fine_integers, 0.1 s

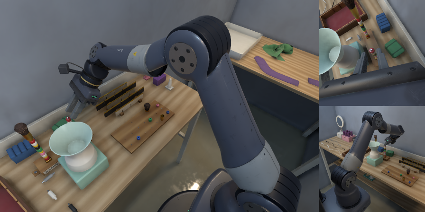R 662 93 179, 18 63 -75, 96 -26 1, 26. Base. Camera 224 267 659, 33 -59 -73, -82 -56 8
66238,9262,17866,-20662,-15811,-7825,2600,0,0,0

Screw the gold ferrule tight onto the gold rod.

65374,6594,19093,-21156,-14086,-9601,2838,-7,22,4
